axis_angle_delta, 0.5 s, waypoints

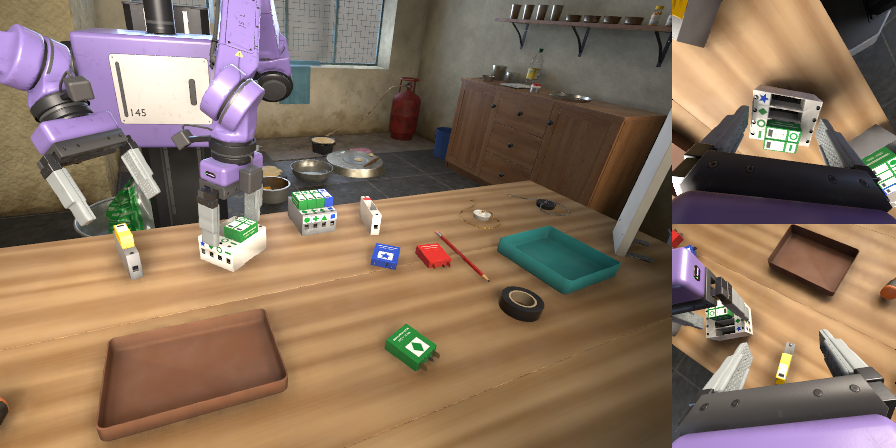R 539 -17 127, 38 43 -82, 75 -66 0, 94. L 502 137 58, -5 -5 -100, -75 66 0, 94. Camera 1096 146 382, -85 25 -47, 24 97 7

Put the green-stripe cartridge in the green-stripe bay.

right position: 0.0 0.0 0.0
left position: 0.0 0.0 -1.9; rotation: 0.11 -0.26 -0.96 0.3; gripper: 7.8
